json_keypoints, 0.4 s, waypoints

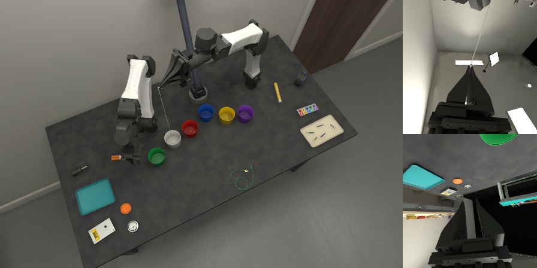R 269 -423 965, 61 -30 -73, 40 92 -5, 25. L 185 -217 1290, 26 -95 18, 97 26 -1, 3. Camera 704 -323 2033, -37 18 -91, 44 90 0
{"right": {"points": [195.8, -386.8, 1053.0, 259.8, -444.0, 966.1, 277.7, -402.7, 963.8]}, "left": {"points": [154.0, -103.2, 1268.3, 195.8, -214.1, 1289.8, 173.8, -220.0, 1290.1]}}

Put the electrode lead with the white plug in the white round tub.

{"right": {"points": [195.8, -386.7, 1053.0, 259.7, -444.0, 966.1, 277.7, -402.5, 963.8]}, "left": {"points": [142.4, -107.8, 1166.7, 191.1, -215.1, 1141.8, 172.2, -221.8, 1142.0]}}
